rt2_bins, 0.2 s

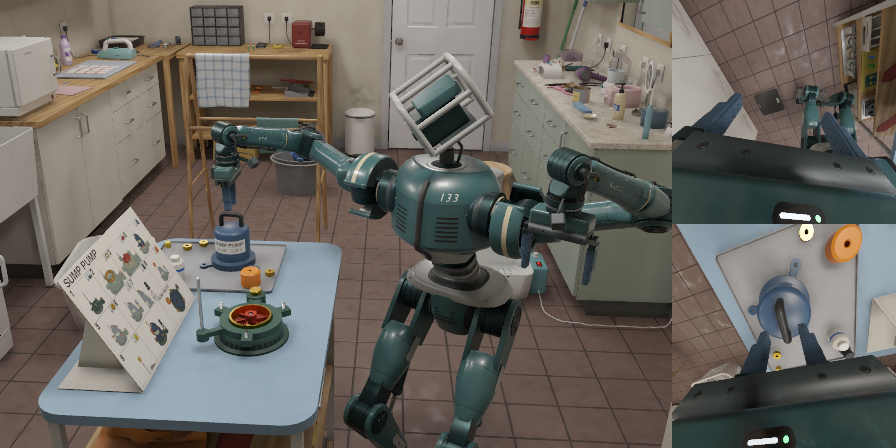R 217 -590 192, -1 0 -100, 88 48 0, 40. L 331 402 319, 0 0 -100, 0 -100 0, 110. Base. Camera 1560 784 924, -74 -55 -39, -59 80 0

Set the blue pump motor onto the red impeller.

0 128 129 122 128 128 128 163 128 128 128 128 128 128 0 128 128 128
